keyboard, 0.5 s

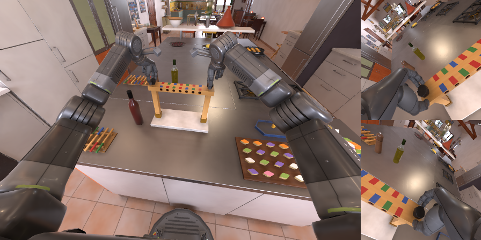R 154 311 571, 1 100 0, 21 0 98, 39, tips 15 20 124, 23 74 125, 7 74 125, -9 40 65, -22 40 58. L -154 312 617, 0 100 0, -21 0 -98, 40, tips 16 -20 124, 24 -74 126, 6 -74 125, -9 -40 65, -22 -39 59. Base. Head 4 45. Camera 605, 0 71 70, 100 0 0

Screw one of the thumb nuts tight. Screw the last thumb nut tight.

R> d3 q52 x11 thumb 0 5 0 index 0 -6 0 middle 0 -6 1 L> d2 w1 q52 x10 thumb -1 -5 0 index 0 6 0 middle 1 4 0 ring 0 -1 1
